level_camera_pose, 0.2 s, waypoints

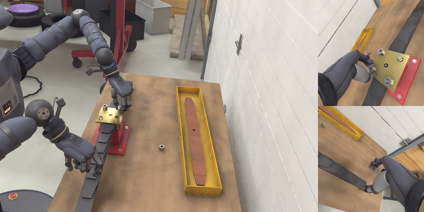R -169 691 715, 0 100 0, 99 0 -10, 61, tips 15 9 125, 24 85 126, 6 85 126, -10 40 66, -22 39 60. L -102 748 1148, 1 100 0, -79 0 61, 11, tips 16 -34 124, 24 -59 124, 7 -61 125, -10 -43 56, -22 -42 51. Base. Camera 892, 5 53 85, 100 -8 0
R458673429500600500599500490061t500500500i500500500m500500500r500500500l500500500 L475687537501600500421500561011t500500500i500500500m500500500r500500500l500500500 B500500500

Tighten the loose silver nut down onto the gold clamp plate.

Ri500499500l501500499 L475687537500600500426500567000t501472488i498510496m499514493l501501500
